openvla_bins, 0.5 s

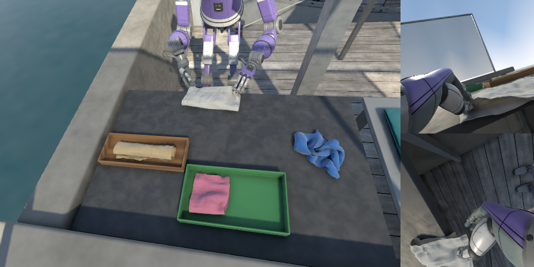R -57 -278 1174, 46 83 -32, 1 36 93, 49, tips 15 16 124, 21 79 125, 4 80 125, -12 80 121. L 181 -227 1080, -45 86 25, 19 -18 97, 0, tips 13 -41 124, 22 -48 125, 3 -47 126, -13 -47 122. Base. Camera 1647, -11 -52 -85

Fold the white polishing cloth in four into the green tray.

137 135 124 128 128 128 93 129 138 126 128 121 127 128 124 127 128 124 128 128 128 128 128 128 128 0 128 128 128 128 128 128 128 128 128 128 128 128 128 128 128
